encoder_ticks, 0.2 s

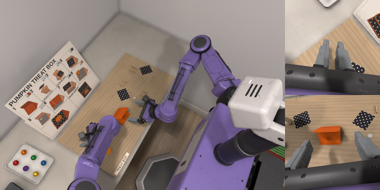R joints 91 48 61 142 -11 92 74, 425 -99 119, 74 13 -65, 18 -98 1, 93. L joints 107 20 51 103 36 95 105, 548 159 96, 48 45 -75, 69 -72 1, 18. Torso joints 813. Base. Camera 243 264 1074, 18 -43 -88, -86 -51 8
3079,2589,2744,3662,1924,3096,2892,93,3264,2273,2625,3217,2453,3126,3237,18,813,0,0,2048

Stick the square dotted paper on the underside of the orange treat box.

3055,2450,2738,3628,1853,3282,2948,93,3286,2275,2620,3298,2415,3100,3231,18,813,0,0,2048
